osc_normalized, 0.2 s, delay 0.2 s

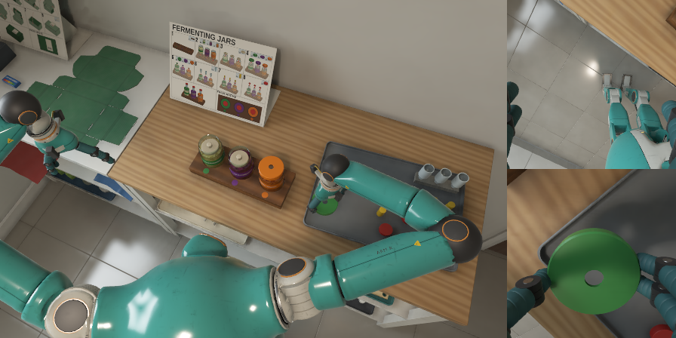R 294 -381 88, 0 0 -100, 48 -88 0, 72, tips 0 -43 145, 12 46 146, -12 45 146. L 397 272 341, 0 0 -100, 0 -100 0, 126, tips 0 75 145, 12 -74 147, -12 -74 147. Base. Camera -73 -181 1088, 46 1 -89, -11 -99 -7

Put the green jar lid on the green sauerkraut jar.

[0.135, 0.187, 0.153, -0.001, -0.008, 0.227, 0.10, 0.000, 0.000, 0.000, 0.000, 0.000, 0.000, 0.000, 0.000, 0.000, 0.000, 0.000, 0.000, 0.000, 0.000, 0.000, -1.00, 0.000, 0.000, 0.000, 0.000, 0.000, 0.000, 0.000, 0.000, 0.000, 0.000, 0.000, 0.000]
